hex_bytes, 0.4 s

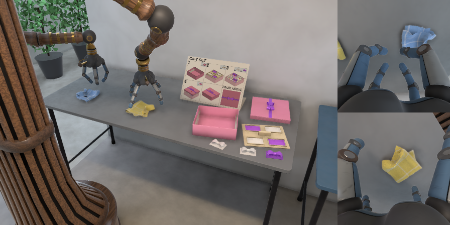R -158 760 1434, 0 100 0, -86 0 52, 195, tips 0 -109 179, 146 0 158, 0 109 179, -145 0 158. L -487 720 1620, 0 100 0, -97 0 -23, 54, tips 0 37 179, 37 0 179, 0 -37 179, -36 0 178. Base. Camera 858, -1 52 86, 100 3 0

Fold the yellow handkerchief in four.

7FD81283C8008008002348008A6804800800800800744804800800800800800800800800800B98800800800800800800800800800800800800800800800
